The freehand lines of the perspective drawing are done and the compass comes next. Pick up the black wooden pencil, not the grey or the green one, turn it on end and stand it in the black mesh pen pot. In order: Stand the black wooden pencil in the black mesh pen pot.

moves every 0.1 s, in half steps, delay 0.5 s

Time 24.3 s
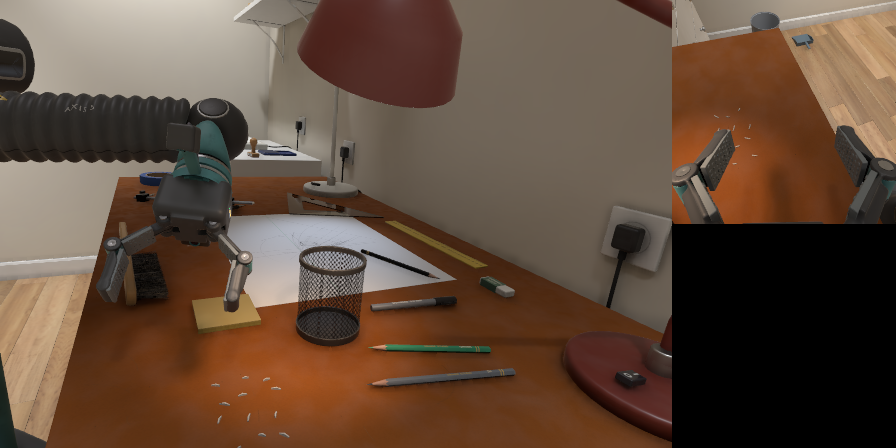C516 R466544333504561421401492489096e370523361

hold
R500496500
R500482500e500482500
R500466500e500464500
R500452500e500454500
R500446500e502456499
R500448500e502458499
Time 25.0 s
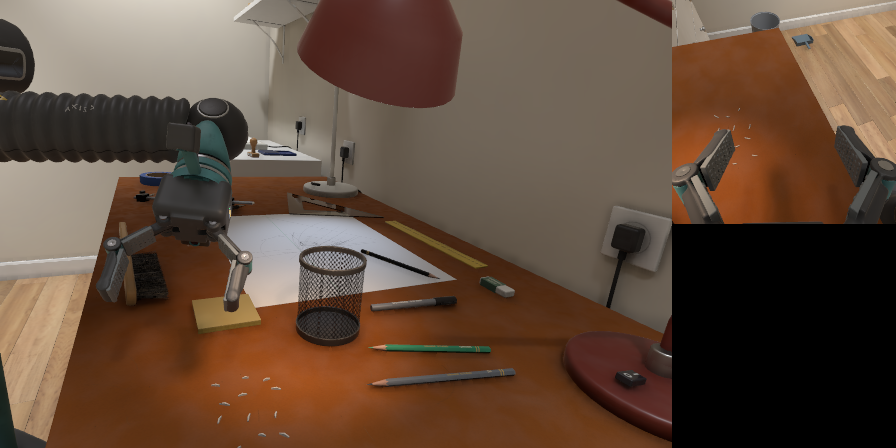C516 R466544333504561421401492489096e370523361

R500456500e500458500
R499460498e500458500
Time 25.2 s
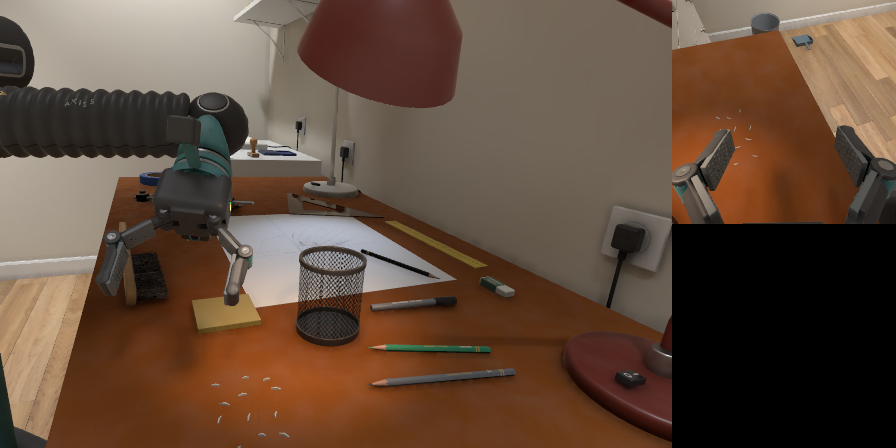C516 R466541333504561420401492489096e370522361

R499460498e500458500
R500468500e498458501
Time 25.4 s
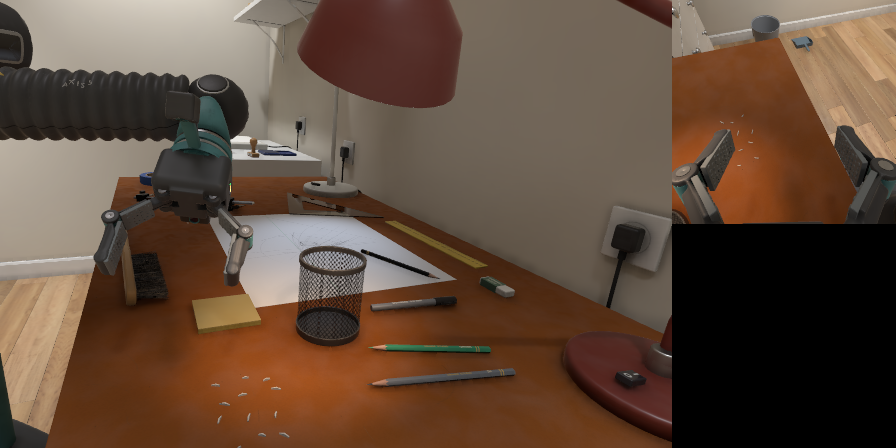C516 R466536333504561420401492489096e370517361

R500482500e498468499
hold
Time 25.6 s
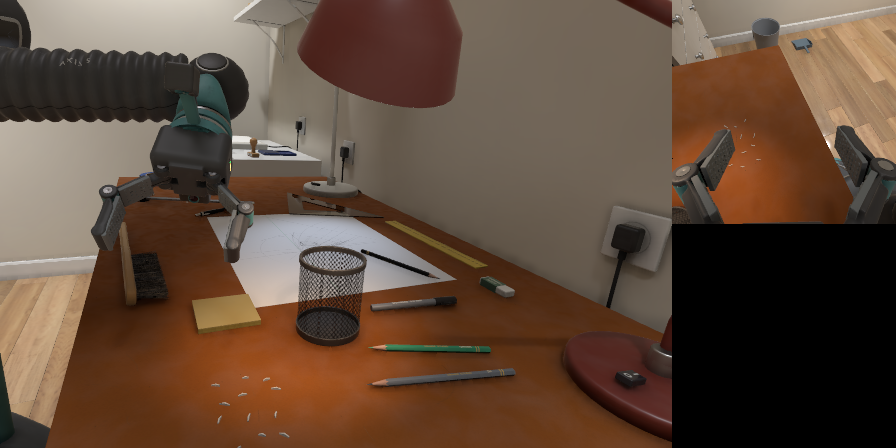C516 R466531334504561421401492489096e370512362

R500500500
hold
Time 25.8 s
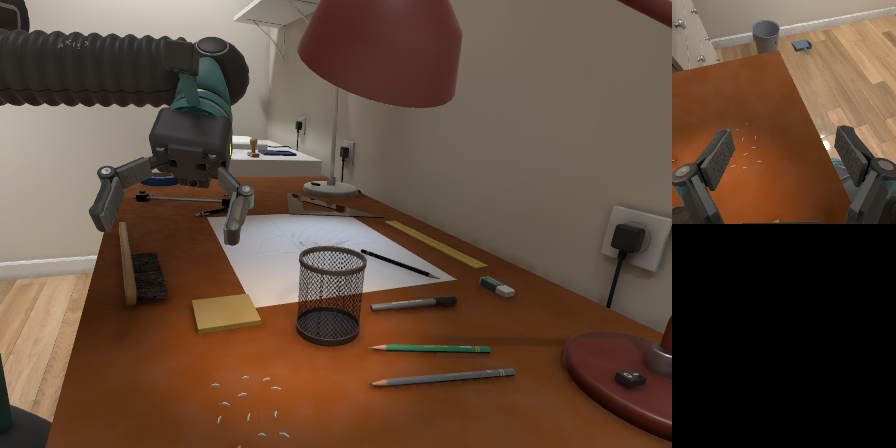C516 R466526333504561421401492489096e370508361

hold
R513500517500496500462
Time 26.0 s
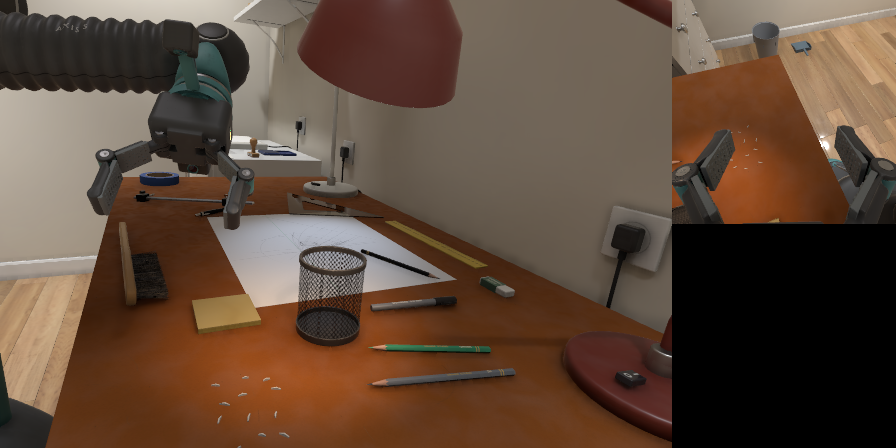C516 R466523333504561420401492489096e370503361

R526502536502492499500
R540506556502488501500
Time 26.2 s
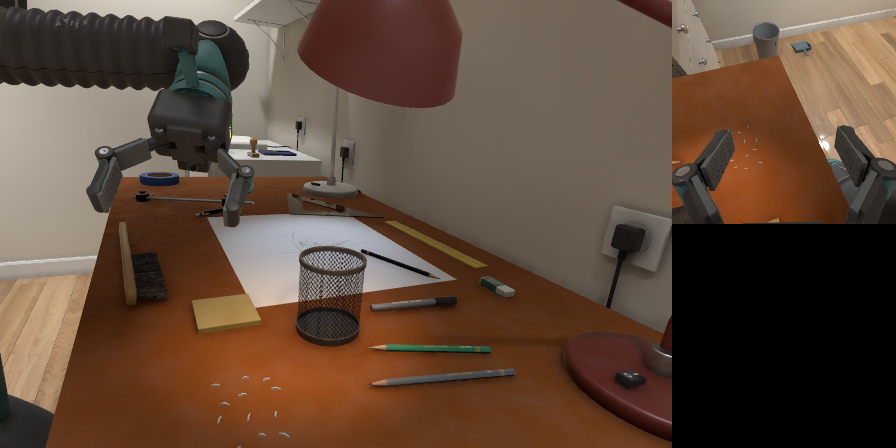C516 R466523333504561420401492489096e370501361

R547506568502484501500
R555510583502482499500
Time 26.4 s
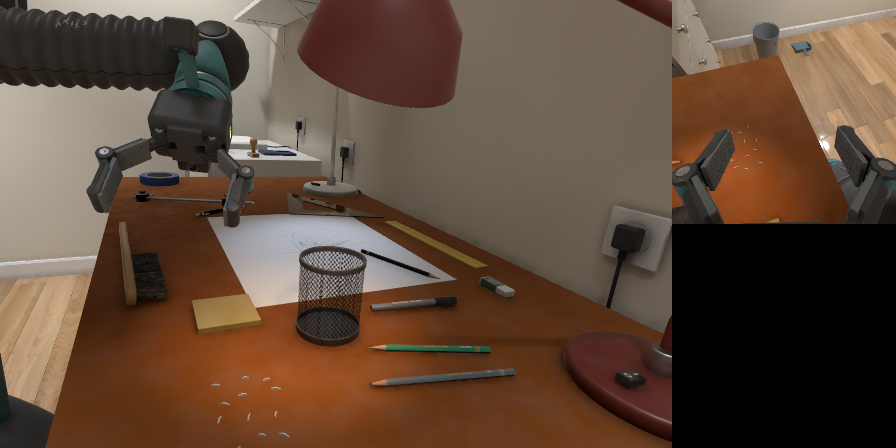C516 R466523333504561420401492489096e370502361

R559510590504480499500
R562512593504480499500
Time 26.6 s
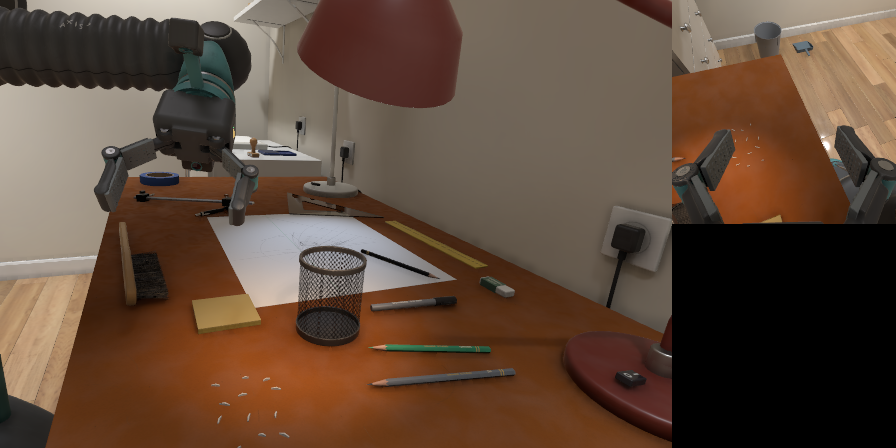C516 R468523336505561421401492488096e371502362

R562512593504480499500
R560512594504480499500
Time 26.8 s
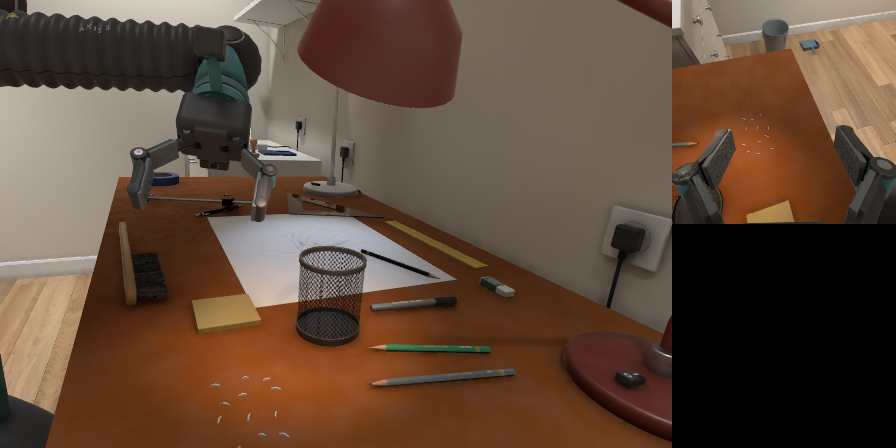C516 R472524342509561422402492483090e374502363

R559514596502478499500
R559514596502478499500
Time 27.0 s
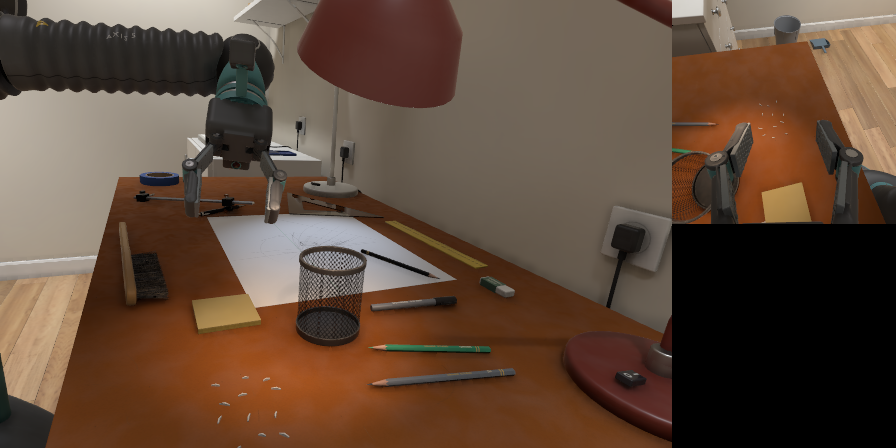C516 R478525351514562423403492476059e379503365

R557516597504480499500
R555516597503480497500
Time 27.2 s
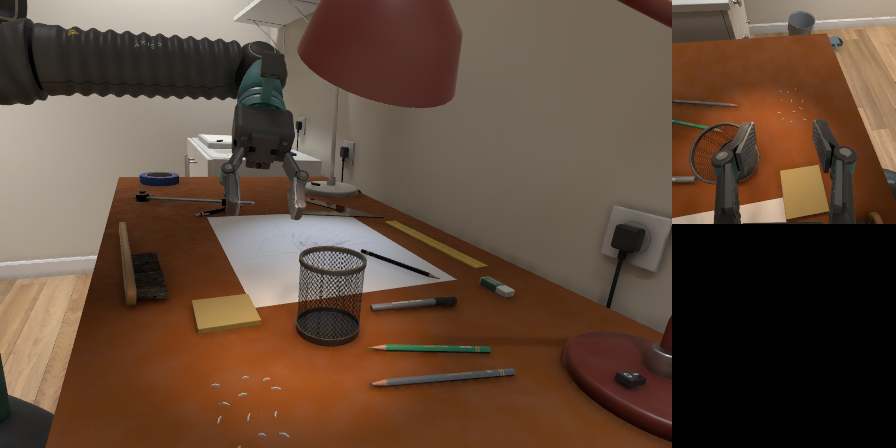C516 R485526361520563425405493469058e384504368

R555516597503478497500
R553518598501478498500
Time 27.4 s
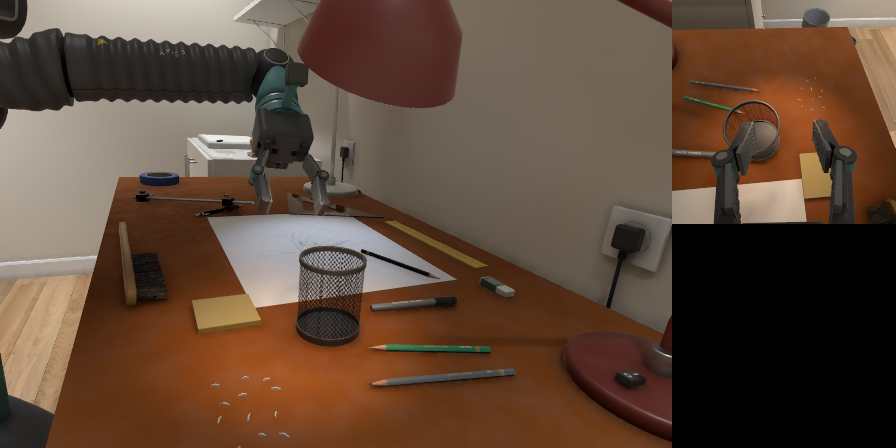C516 R491527371525564427408493462058e390505372

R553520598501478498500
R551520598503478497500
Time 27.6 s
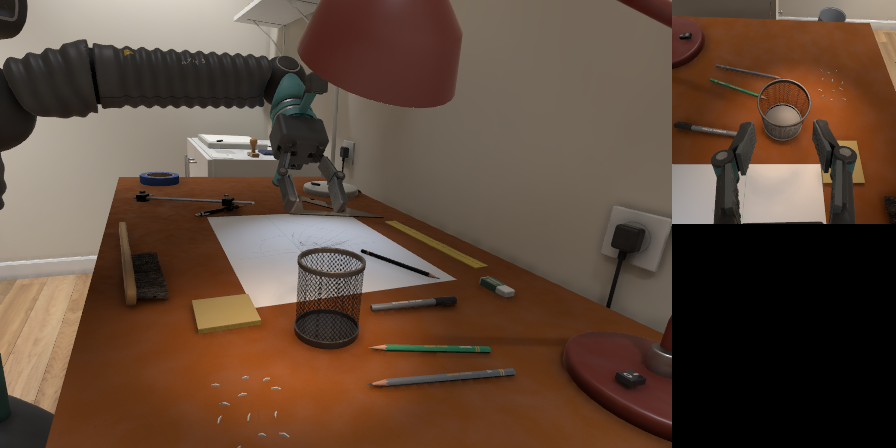C516 R498529382531564430411493455058e395507376

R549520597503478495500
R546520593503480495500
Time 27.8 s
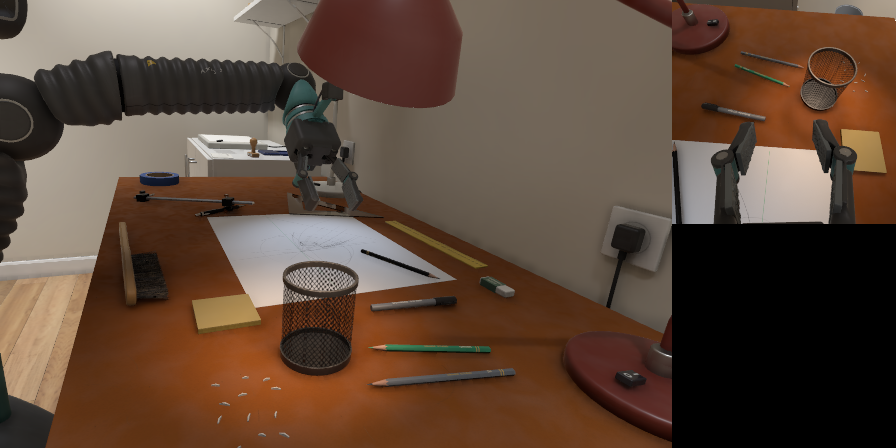C516 R504531392536565433414495449058e400510381

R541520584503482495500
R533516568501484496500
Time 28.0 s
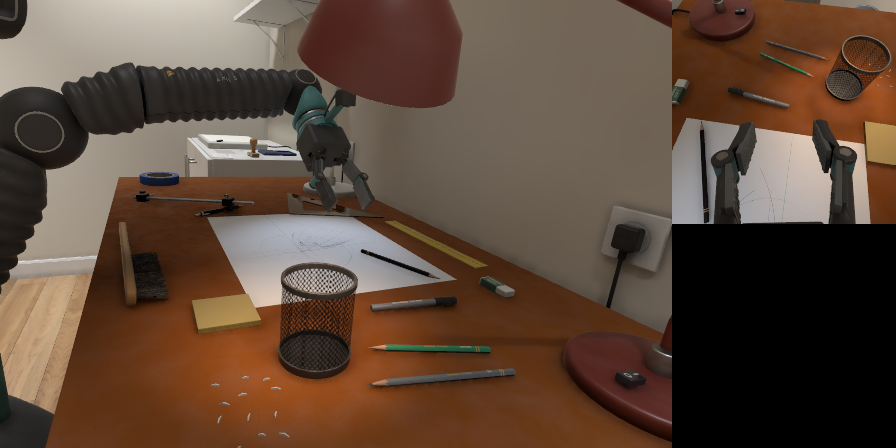C516 R509533403542565436419495442058e405513386

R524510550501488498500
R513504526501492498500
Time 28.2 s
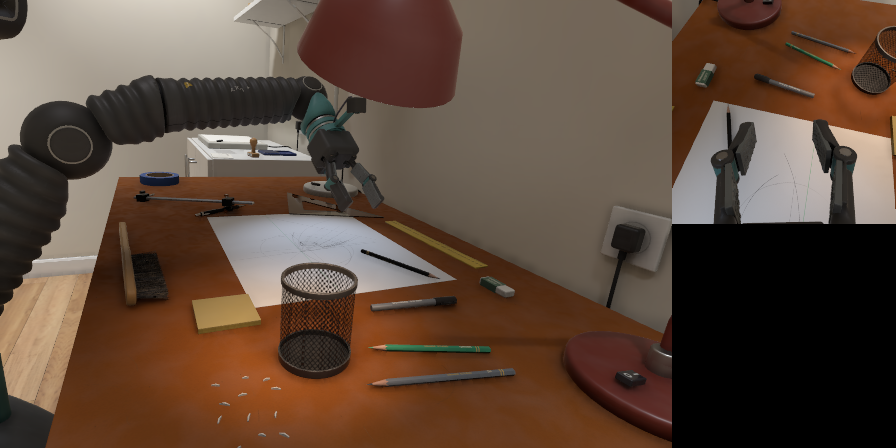C516 R515535413547565441423497436058e410517392

hold
R500498500
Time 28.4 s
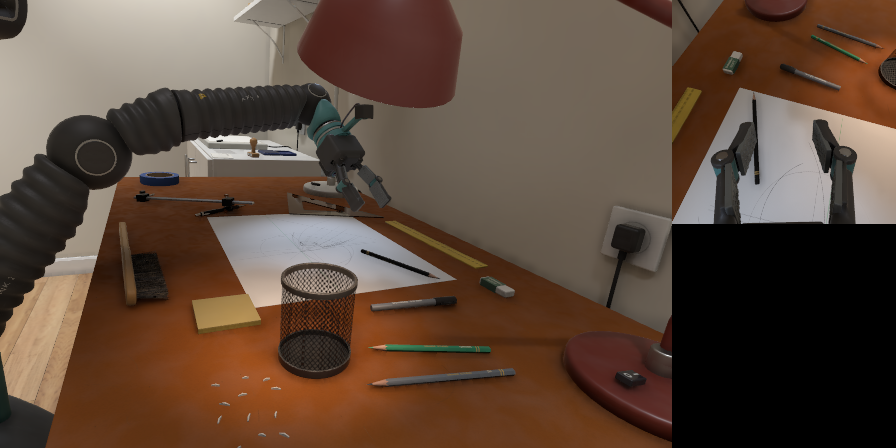C516 R519537423552565444428498431058e414521397

hold
hold
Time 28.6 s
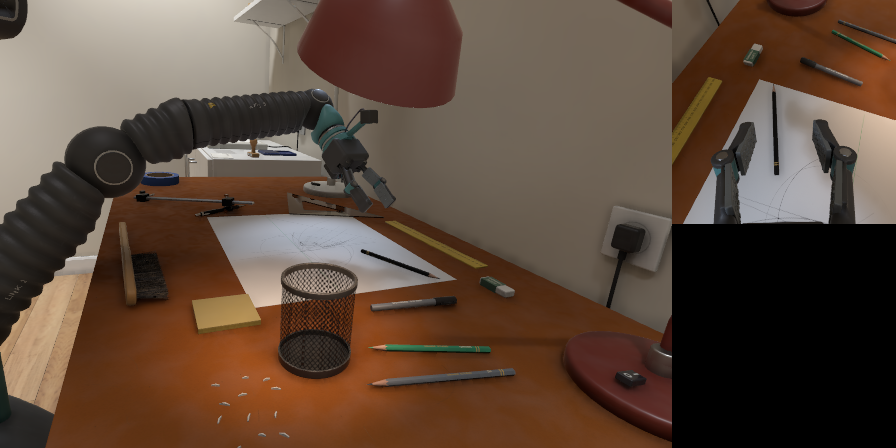C516 R523539430556564447432499427058e417525402

R499520498506500509460
R500542500512500515500
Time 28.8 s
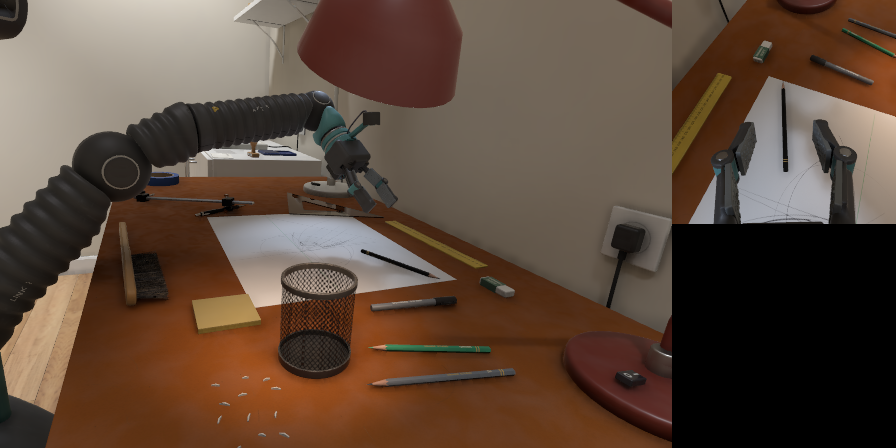C516 R524539432557564449433500425058e418527403

R502562499515500517500
R502570499515500517500
R501572498512502513500
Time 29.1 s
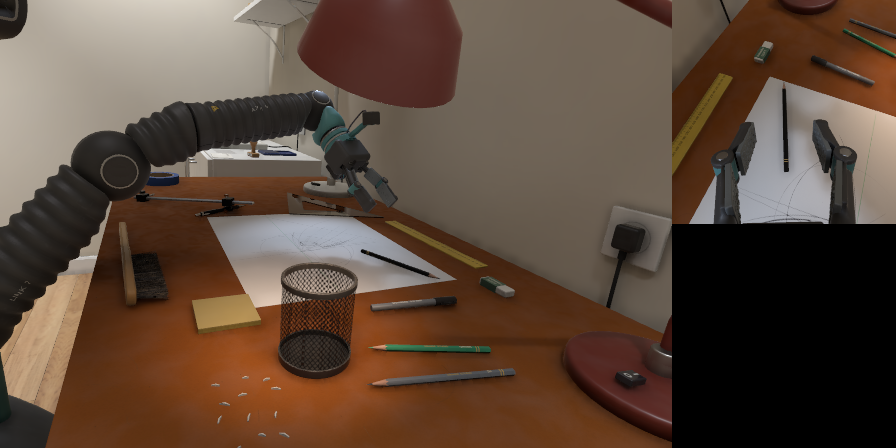C516 R524539432557564449434500425058e418527403

R500564500
R500544500503500503500
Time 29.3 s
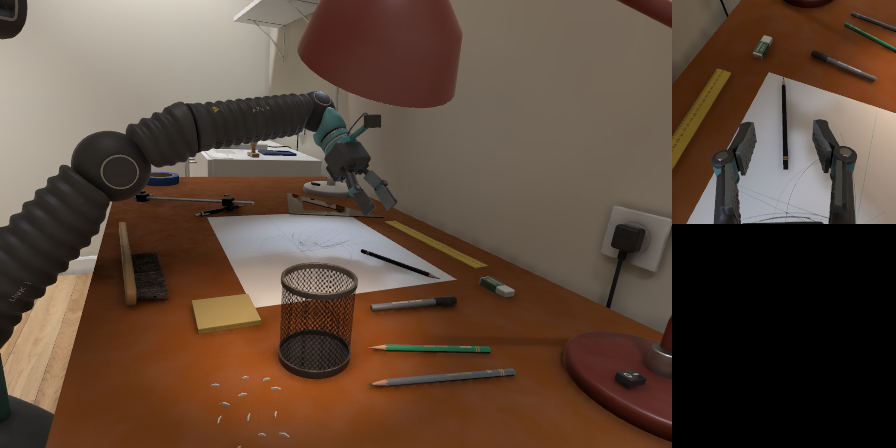C516 R524542432555568451434500425058e418527403

R499526498
hold
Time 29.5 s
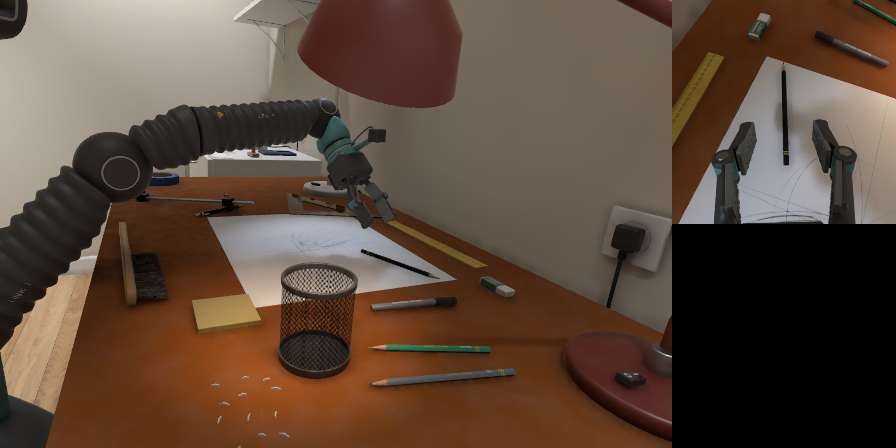C516 R524549432551573455433500425054e419527402

hold
R500498500
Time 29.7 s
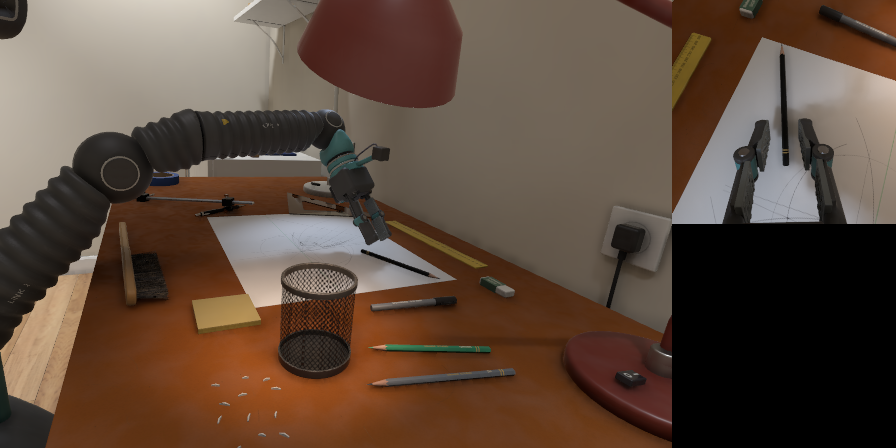C516 R524557432547577457433500426021e420527401

hold
R500500500500500500482
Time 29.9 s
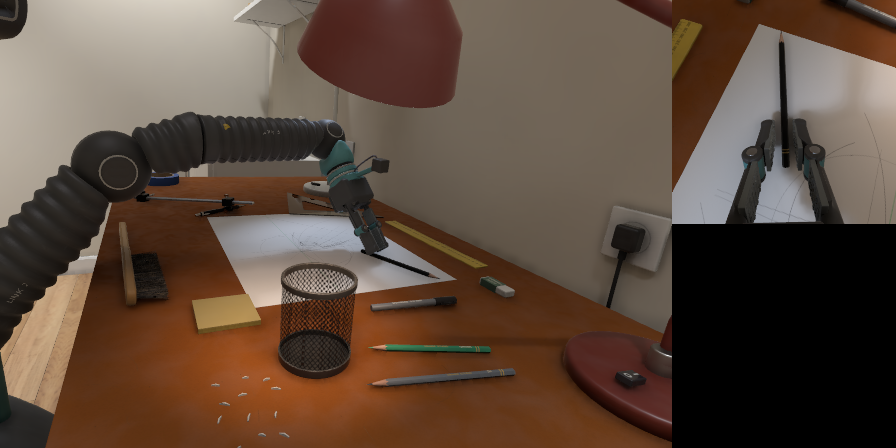C516 R524561432547578458433500426018e420527400

hold
hold
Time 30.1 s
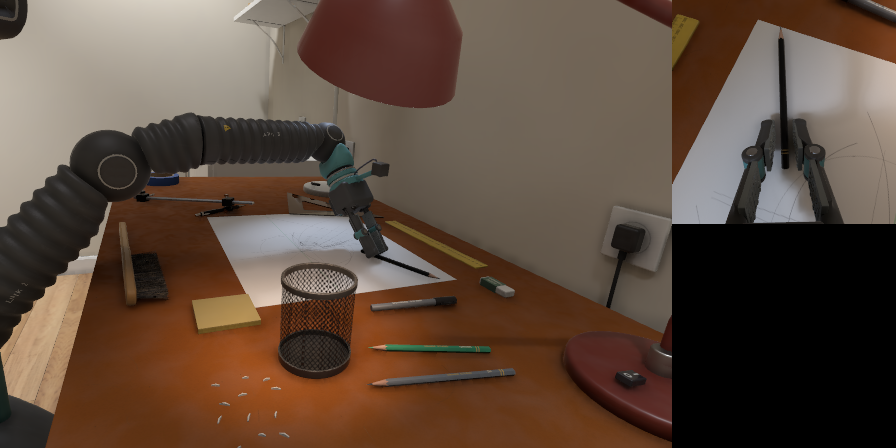C516 R524562432547578458433500426018e420526400

hold
hold
hold
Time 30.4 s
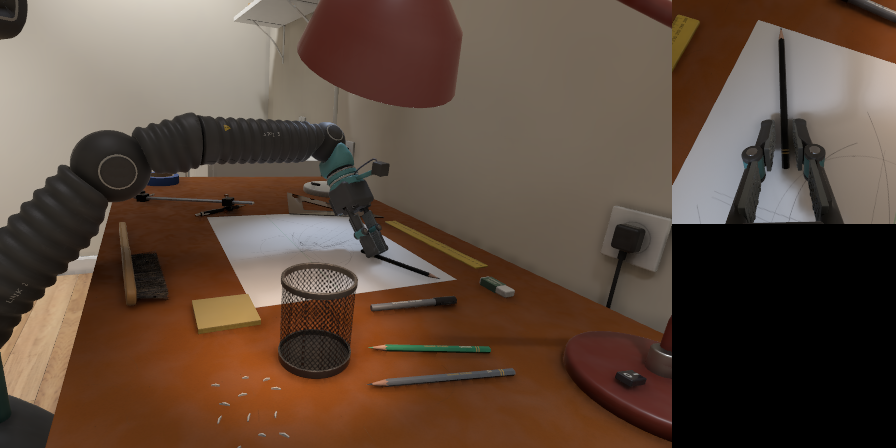C516 R524562432547578458433500426018e420526400

hold
hold
R499498498
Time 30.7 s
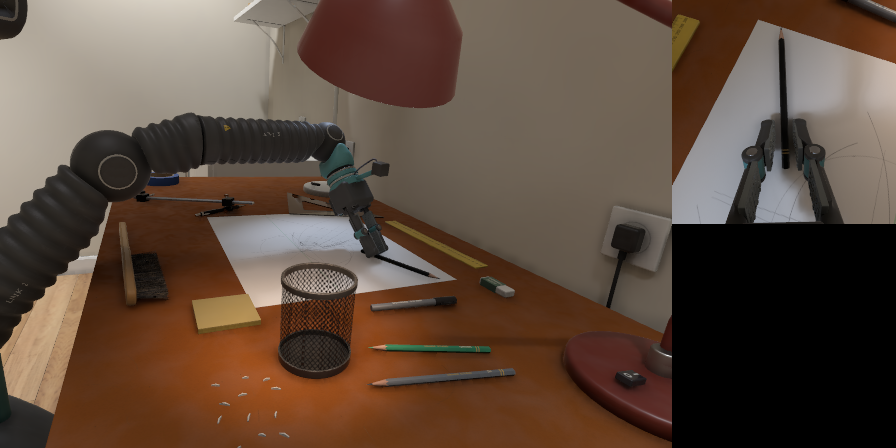C516 R524562432547578458433500426017e420526400

R498486501
R496468499502500499500
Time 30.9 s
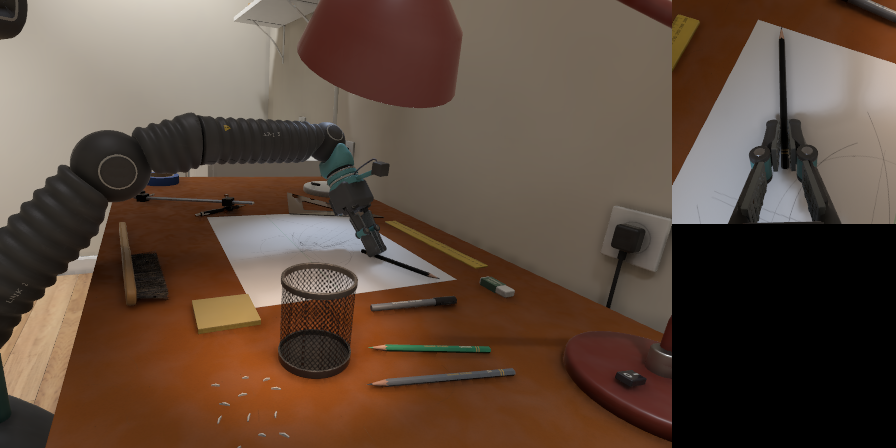C516 R524562432547578458433500426007e420526400

R490448494506500498500
R481432484512502497500
R467420468519504495500
R454416452527508493500
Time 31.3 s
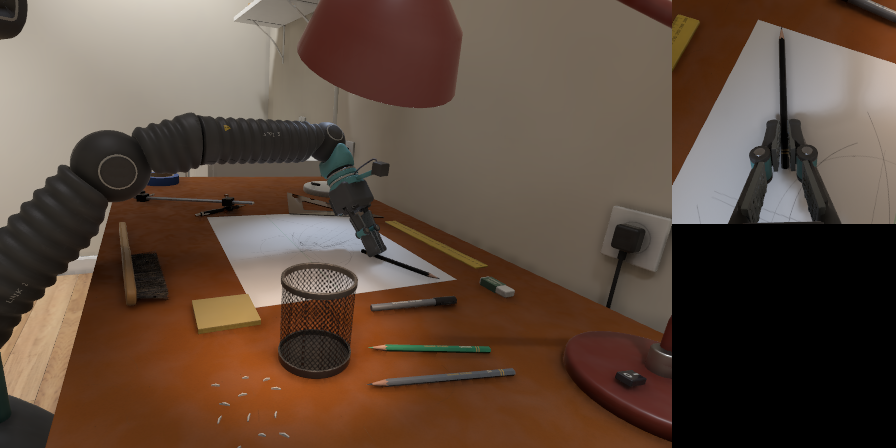C516 R524562432547578458433500426007e420526400

R443424441533510491500
R439436435535512493500
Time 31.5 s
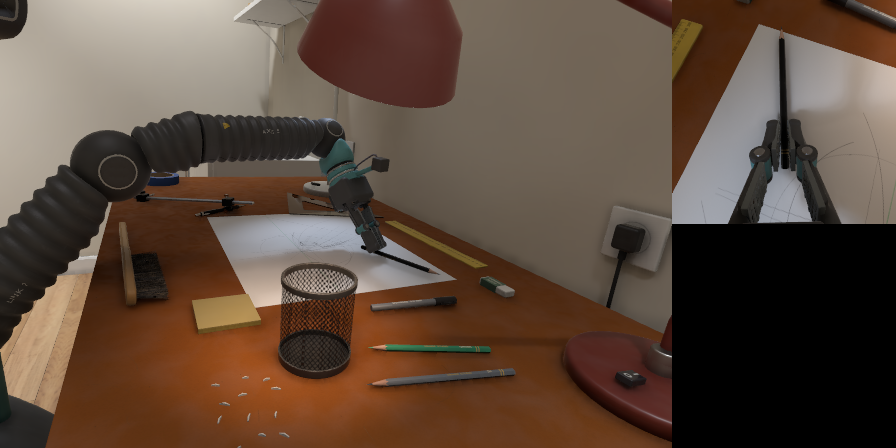C516 R524559432547578458433500426007e419526400

R439448433536514495500
R439458435536516495500
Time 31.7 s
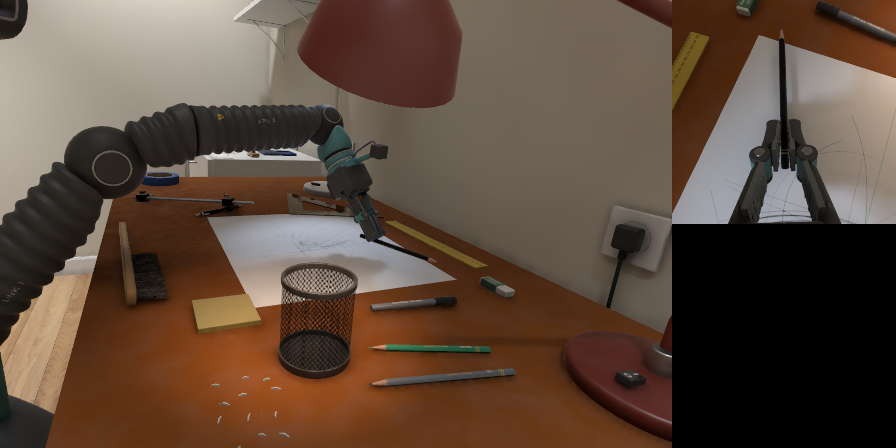C516 R522552431547579461433504426007e418524398

R442464439536518495500
R449466441534520497500
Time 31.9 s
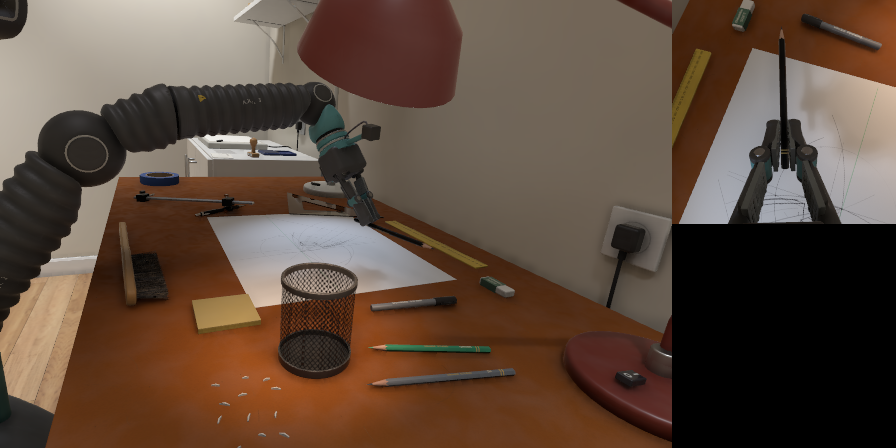C516 R517543426549581467431513429007e412518392

R460466444533520500500
R473462445531522500500
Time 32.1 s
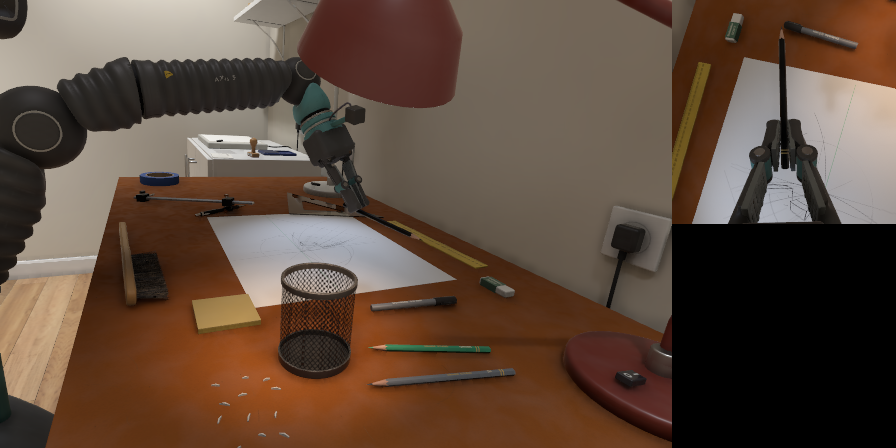C516 R511536419550583476429524434007e402511384

R486458446532524502500
R498454445530526504500
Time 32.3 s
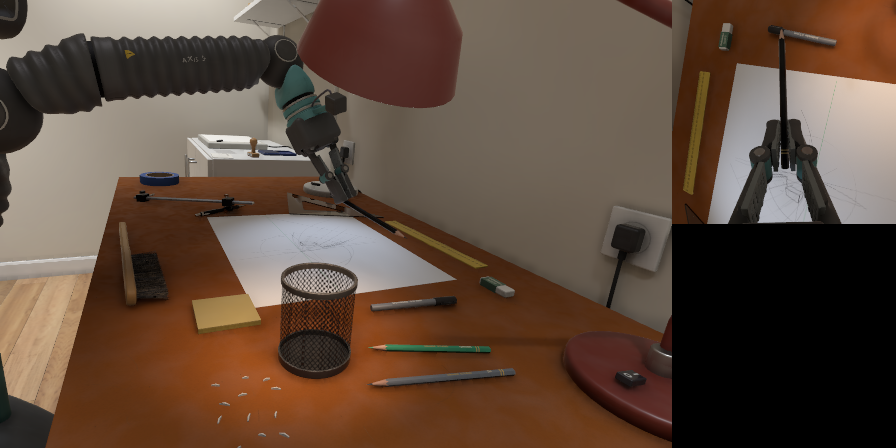C516 R505531412551585484426534442007e393507376

R509450442531526506500
R517450440529524507500
